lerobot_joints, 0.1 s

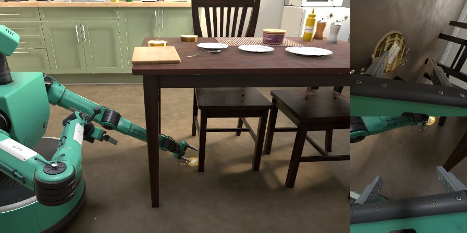R joints 84 35 -91 138 48 -60 54, 426 26 397, 38 60 -71, 84 -54 -1, 110. L joints 52 12 -37 11 -17 -5 151, 879 401 50, 84 16 -52, 52 9 85, 79. Torso joints 23. Camera 713 -1059 1021, 3 90 -43, 100 -3 0
{"right_j1.pos": 83.6, "right_j2.pos": 35.3, "right_j3.pos": -91.1, "right_j4.pos": 137.5, "right_j5.pos": 47.9, "right_j6.pos": -60.1, "right_j7.pos": 54.1, "right_grip.pos": 100, "left_j1.pos": 52.3, "left_j2.pos": 11.9, "left_j3.pos": -36.9, "left_j4.pos": 10.7, "left_j5.pos": -17.5, "left_j6.pos": -4.7, "left_j7.pos": 150.8, "left_grip.pos": 72, "t1.pos": 22.7}

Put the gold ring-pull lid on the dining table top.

{"right_j1.pos": 83.7, "right_j2.pos": 35.2, "right_j3.pos": -91.0, "right_j4.pos": 137.5, "right_j5.pos": 48.2, "right_j6.pos": -60.1, "right_j7.pos": 54.1, "right_grip.pos": 100, "left_j1.pos": 47.1, "left_j2.pos": 16.2, "left_j3.pos": -40.8, "left_j4.pos": 23.4, "left_j5.pos": -8.8, "left_j6.pos": -11.2, "left_j7.pos": 147.2, "left_grip.pos": 74, "t1.pos": 20.8}
